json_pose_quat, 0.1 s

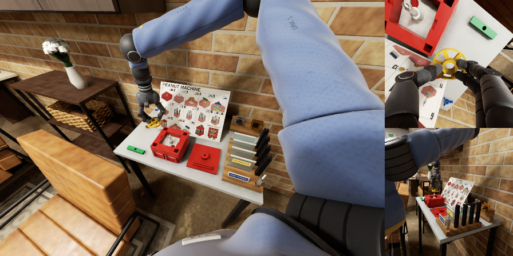R 735 -2 113, 2 1 -100, 20 98 1, 28, tips 0 -26 176, 15 26 178, -15 24 177. Base. Head -19 43. Camera 135 -30 575, 68 -23 -69, -32 -95 0
{"arm": {"position": [0.735, -0.002, 0.113], "rotation": [0.007, 0.099, 0.995, 0.003], "gripper": 0.028, "thumb": [0.000, -0.026, 0.176], "index": [0.015, 0.026, 0.178], "middle": [-0.015, 0.024, 0.177]}, "base": [0.000, 0.000, 0.000], "head": [-0.326, 0.758]}

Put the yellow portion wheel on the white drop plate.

{"arm": {"position": [0.689, -0.024, 0.130], "rotation": [-0.003, 0.143, 0.990, 0.001], "gripper": 0.014, "thumb": [0.000, -0.020, 0.174], "index": [0.015, 0.020, 0.176], "middle": [-0.015, 0.021, 0.176]}}
